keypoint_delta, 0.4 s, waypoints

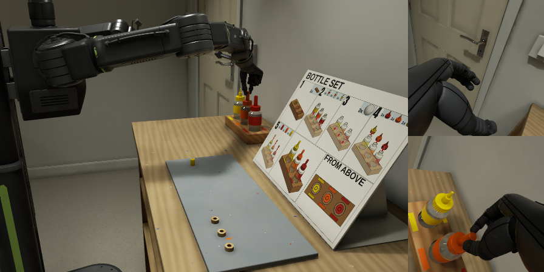R 154 251 1198, -1 100 -1, 65 1 76, 5, tips 13 27 105, 13 53 105, 6 37 53, -9 36 47, -18 35 43. L -171 154 1501, 75 61 -26, -33 0 -94, 57, tips 12 -5 104, 20 -74 105, 5 -74 105, -8 -34 55, -18 -33 50. Base. Camera 406, 0 33 94, 100 0 0

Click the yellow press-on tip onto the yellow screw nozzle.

R470478451498500492501500508t500494500i500504500m500499508r500498505l500498505 L500500500500500500500500500t500500500i500500500l500500500 B500500500
